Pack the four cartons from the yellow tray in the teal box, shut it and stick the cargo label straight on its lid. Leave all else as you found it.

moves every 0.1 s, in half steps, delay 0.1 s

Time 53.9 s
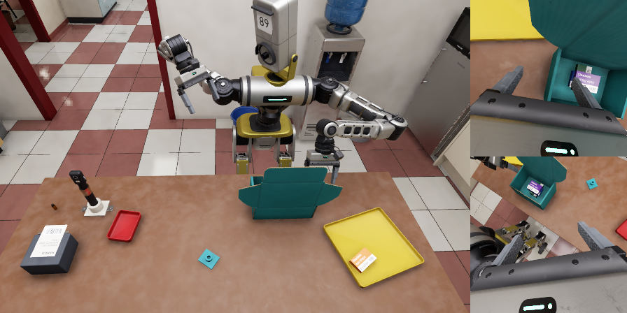C546 R476648453543582462433500426110e431635535 L591706411500590457400497493096e659666457

L609504490508496502500
L607508478508496502500
L602510461511494501500
L589512443511492501500
L577514428508490502500
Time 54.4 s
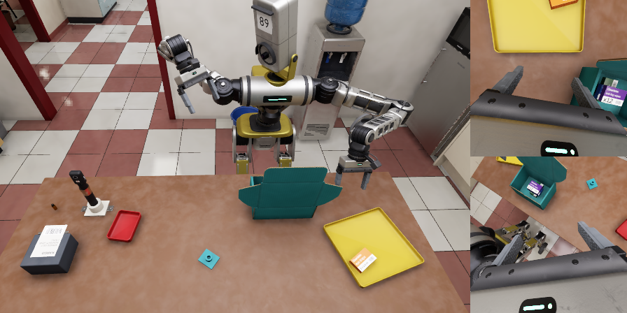C546 R476648453543582462433500426110e431635535 L618708403500594465401496488096e669665473

L556516412504488500500
L537520400504484500503
L518522394504482497500e453508423
L503522393502478496500e439504414
L489522392502474496500e428504414
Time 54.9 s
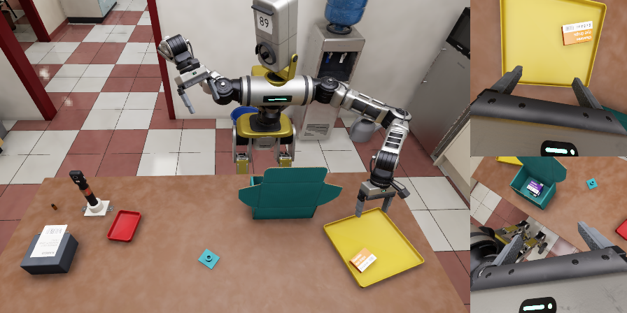C546 R476648453542582461433500426110e431634535 L627714377505595470404496473099e659667457

L478524393499470497500e414506411
L468526399500468496500
L463526408500466496500
L467520426498470495500
L472514447497478496500
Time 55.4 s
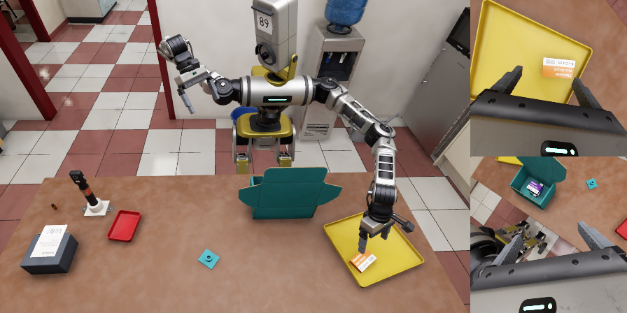C546 R476648453542582461433500426110e431635535 L621720353515596475415499448099e632668436

L482506470497488496500
L490502488
hold
hold
L498500499500500500500
hold
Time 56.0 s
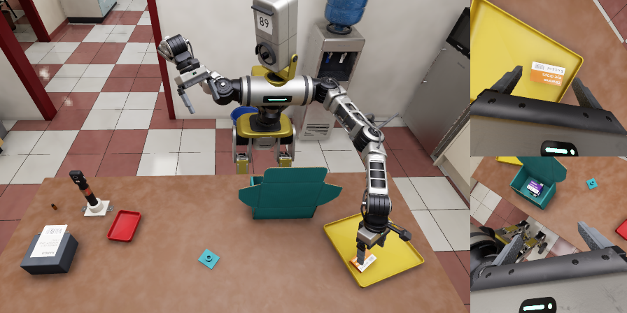C546 R476648453543582462433500426110e431635535 L619721349518595474418500443099e625668433

L498504499
L497512501
L499526502500498500500
L500542500
L500550500500498500500
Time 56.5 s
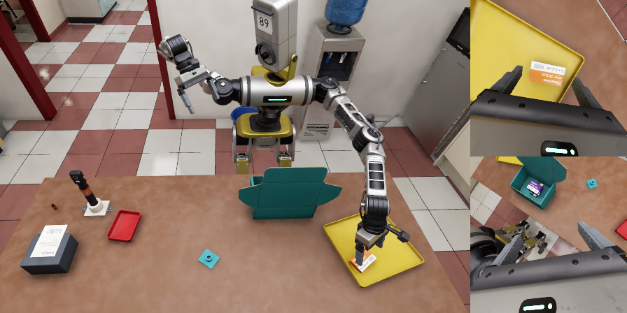C546 R476648453543582462433500426110e431635535 L618725349518595475418500442099e624670433

L500548500
L500538500
L500526500
L499516502
L500506500
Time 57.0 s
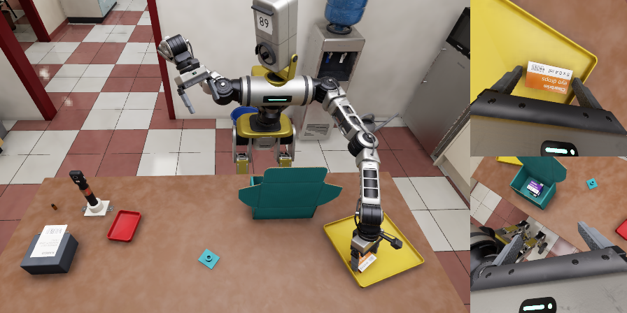C546 R476648453543582462433500426110e431635535 L618735349518595475419500442099e622674433

hold
hold
L500500500500500500475
hold
L500500500
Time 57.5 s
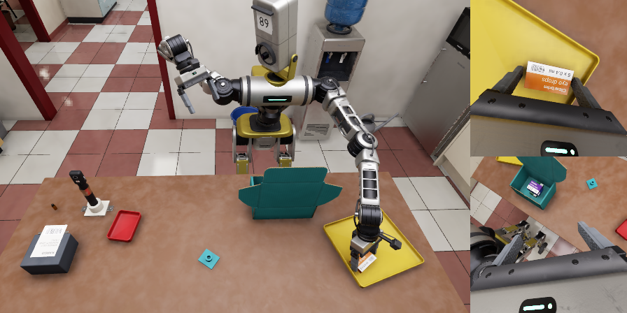C546 R476648453543582462433500426110e431635535 L618736349518595475419500442084e622675433

hold
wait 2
L502482505499502502490
L506462514499504502500
L513454536499508506500
L516456556500514509500
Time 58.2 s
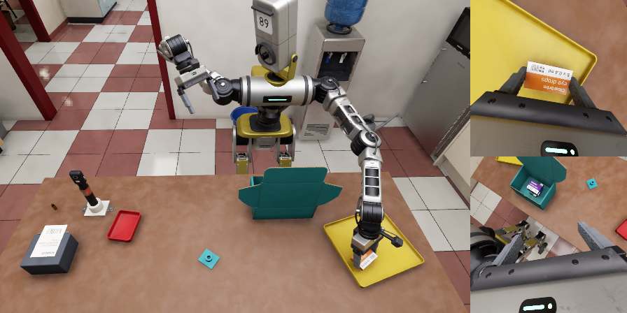C546 R476648453543582462433500426110e431635535 L619731351517595474417499444082e631673436

L521462575499518511500
L520468590498522512500
L518476602498524512500
L512478606499526511500
L502478607501524512500
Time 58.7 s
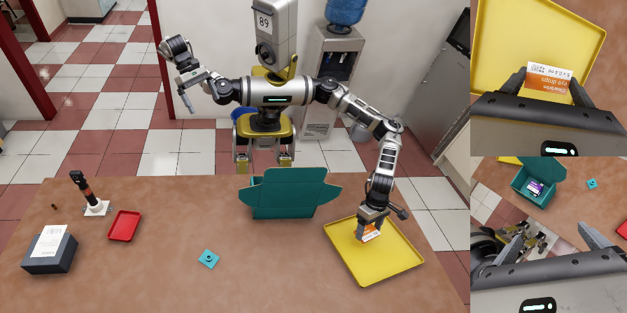C546 R476648453543582462433500426110e431635535 L624722374502595469409489460082e658671457

L493476607501524512500
L481472603500522509500
L466468598499520506500
L452466590500518504500
L438464583501516503500
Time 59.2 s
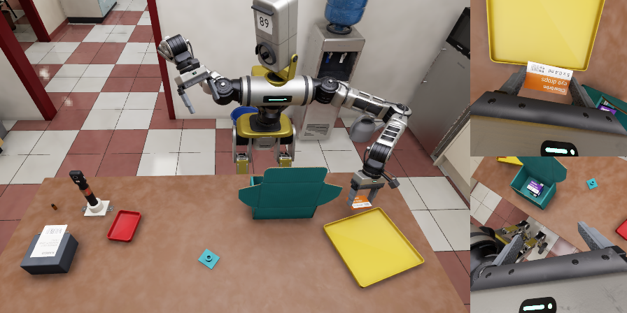C546 R476648453543582462433500426110e431635535 L619714401489594468404482479082e669668476

L425466569501514498500
L412470555500512496500e484488462
L401478538500510496500
L396486522501508494500
L394494507500506491500
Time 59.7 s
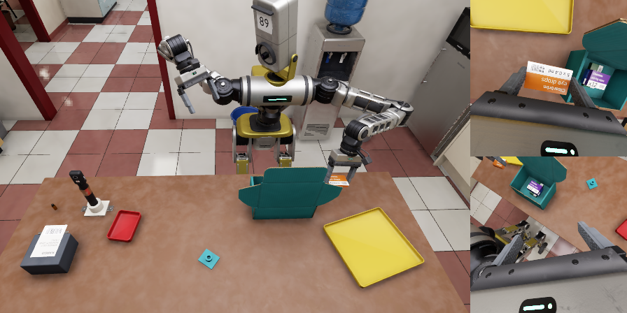C546 R476648453543582462433500426110e431634535 L597706416488595470402484490082e664666465

L393500497500506491500
L393504488499504493500
L394508482498504492500
L396510479498504490500
L398512475498502490500e385490435
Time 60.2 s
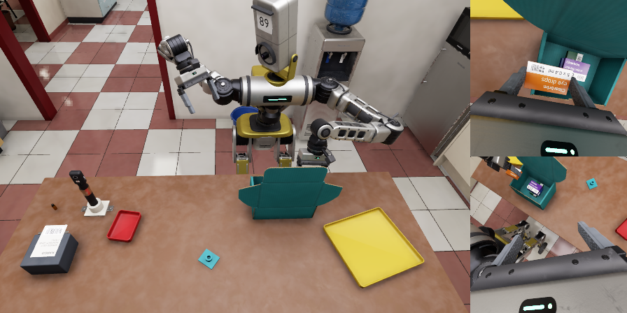C546 R476648453542582462433500426110e431634535 L569707414495595469400493494082e638667439

L410512477498502490500
L434508483
L462506491499502497500
L484502496
L496500498500500500500
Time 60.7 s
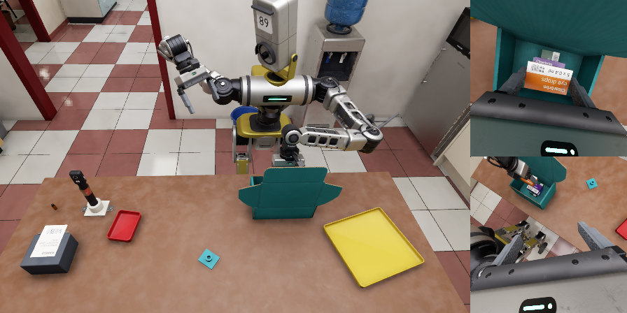C546 R476648453542582462433500426110e431634535 L551709409501595469400500496082e621666432

hold
hold
L500512500
L500528500
L503548499
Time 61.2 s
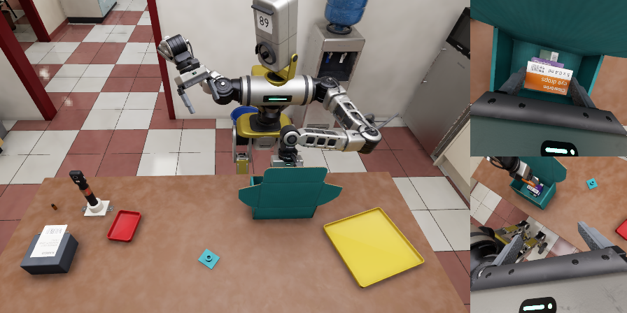C546 R476648453543582462433500426110e431634535 L551712409501595469400500495082e621667432

L501560498
L500552500
L500536500
L500522500
L500512500500500500514
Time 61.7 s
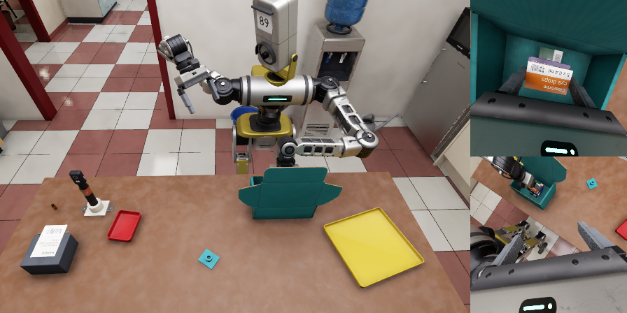C546 R476648453543582462433500426110e431634535 L551724409501595469400500495082e622673433

L500506500
hold
hold
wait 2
L501480503
L503460511
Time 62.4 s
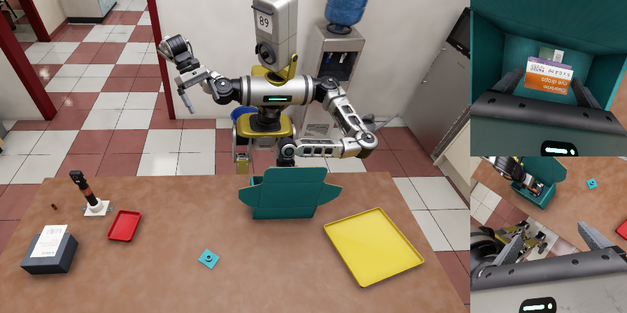C546 R476648453543582462433500426110e431634535 L551724409501595469400500495096e622673433

L506440531501504498500
L512432554504510497500
L521442577504516497500
L529460590504520497500e532466508
L543474590505526496500e540468514
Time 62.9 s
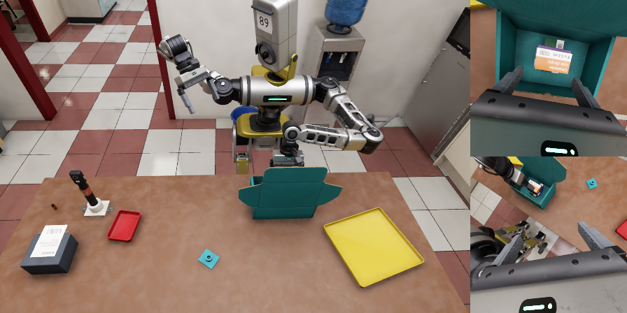C546 R476648453543582462433500426110e431634535 L554709422500596471400501504096e627665434

L552484582506530494490
L560488554506534492500
L566490526506536494492
L571488499504536493500
L573486478502536492491
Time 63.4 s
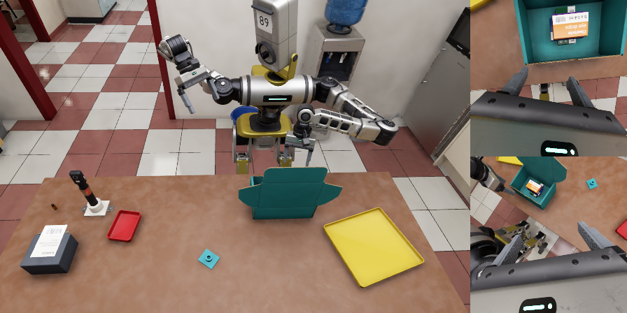C546 R476648453543582462433500426110e431634535 L569705437496597475406505533078e644662443

L573482457501536494500
L573480444501536494492
L571480434499536493500
L569480426498536492488
L567478420497534494500
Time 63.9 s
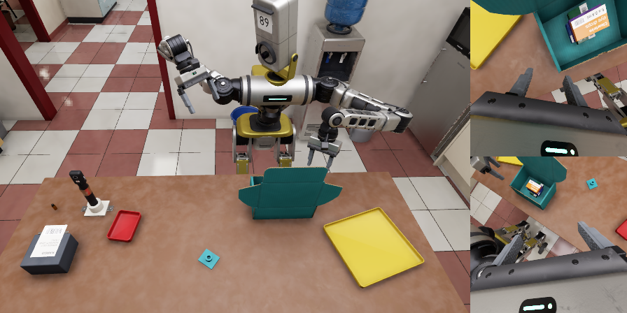C546 R476648453543582462433500426110e431634535 L587700425495597476420510560061e658661456

L562478417496534495487
L553476413492534494500
L541476413489534494500
L524480429491528495500
L513486450493518496500
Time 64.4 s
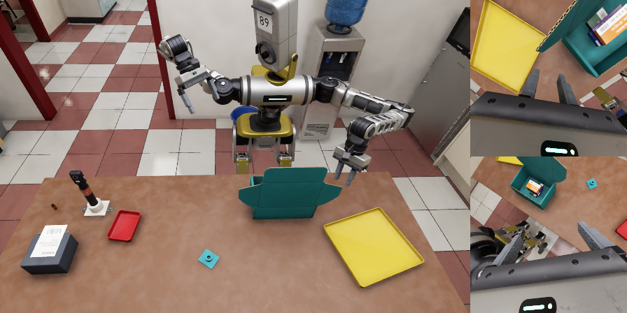C546 R476648453543582462433500426110e431634535 L602694403491596474443517581036e661660460

L502492474
L500496491497504501500
hold
hold
B499500500
